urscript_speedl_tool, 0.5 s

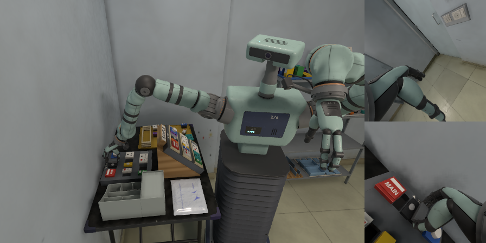R -369 722 910, 1 100 4, -99 2 -10, 40, tips 13 12 105, 18 64 106, 3 65 105. L 302 281 388, 0 100 0, 12 0 99, 81, tips 13 10 103, 18 -89 104, 3 -90 105. Base. Camera 783, 0 47 88, 100 -1 0

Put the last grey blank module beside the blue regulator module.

speedl(in_tool([0.003, -0.002, 0.007, 0.00, 0.00, 0.00]), a=5) # right
rq_move(178) # right
set_thumb([0.000, 0.000, 0.000]) # right
set_index([0.000, 0.000, 0.000]) # right
set_middle([0.000, 0.000, 0.000]) # right
speedl(in_tool([0.000, 0.000, 0.000, 0.00, 0.00, 0.00]), a=5) # left
rq_move(0) # left
set_thumb([0.000, 0.000, 0.000]) # left
set_index([0.000, 0.000, 0.000]) # left
set_middle([0.000, 0.000, 0.000]) # left
set_base([0.000, 0.000, 0.000])
